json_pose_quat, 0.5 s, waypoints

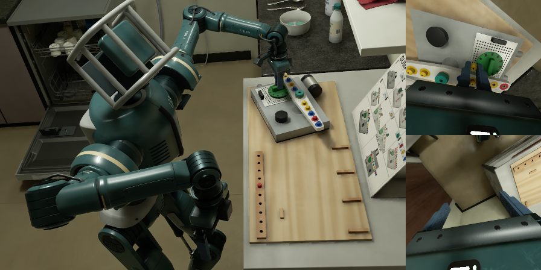R 382 -292 338, 0 0 -100, 0 100 0, 110. L 304 541 138, 0 -1 -100, -58 82 -1, 13. Base. Camera 709 -885 1236, -35 66 -66, 92 36 -13
{"right": {"position": [0.382, -0.292, 0.338], "rotation": [0.000, 0.000, 1.000, 0.000], "gripper": 0.110}, "left": {"position": [0.304, 0.541, 0.138], "rotation": [0.000, -0.303, 0.953, -0.003], "gripper": 0.013}, "base": [0.000, 0.000, 0.000]}

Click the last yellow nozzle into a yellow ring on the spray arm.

{"left": {"position": [0.305, 0.628, 0.142], "rotation": [0.001, -0.302, 0.953, 0.000], "gripper": 0.000}}
